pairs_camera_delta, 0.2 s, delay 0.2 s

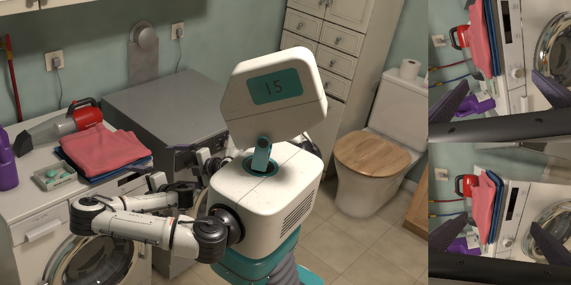R -145 85 1643, -78 0 62, 22 94 27, 128. L -266 151 1528, -67 -5 74, 22 94 27, 128. Base. Camera 1937, 8 -83 -56

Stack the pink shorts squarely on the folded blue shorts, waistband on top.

done
